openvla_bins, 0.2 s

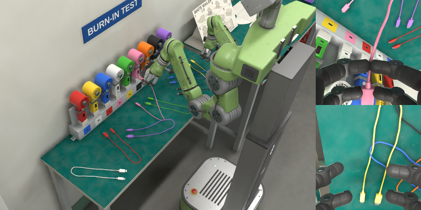R 312 -290 2231, -3 68 73, -61 57 -56, 52, tips 18 -39 141, 18 29 131, -18 29 131, -18 -29 131. L -67 -120 1852, -56 59 58, 7 73 -68, 0, tips 18 8 131, 18 -5 131, -18 -14 129, -18 14 130. Base. Camera 1531, 3 -68 -73

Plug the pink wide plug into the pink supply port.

128 128 128 128 128 128 81 128 135 124 128 126 129 128 126 129 128 131 128 133 98 100 122 85 149 1 128 128 128 128 128 128 128 128 128 128 128 128 128 128 128
